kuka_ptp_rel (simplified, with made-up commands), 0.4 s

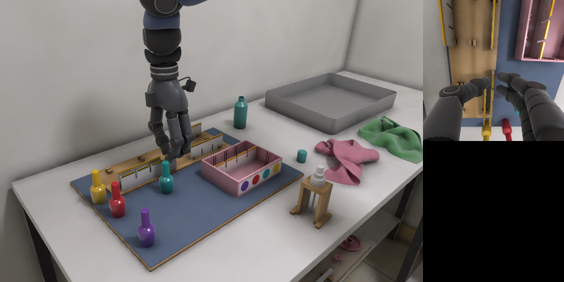R joints 110 -1 -119 86 -64 24 -26, 762 163 74, -5 -2 -100, -93 -37 5, 12, tips 0 -18 177, 15 16 178, -15 16 178. Torso joints 576. Camera 65 333 486, 82 -32 -48, -35 -93 3

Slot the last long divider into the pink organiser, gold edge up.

PTP_REL {A1 -1.29, A2 0.22, A3 -0.22, A4 -0.01, A5 0.80, A6 -1.13, A7 0.01}
GRIP(1.4)
SET_thumb({thumb_x 0.0, thumb_y 5.0, thumb_z 0.0})
SET_index({index_x 0.0, index_y -5.6, index_z 0.1})
SET_middle({middle_x 0.0, middle_y -5.1, middle_z 0.0})
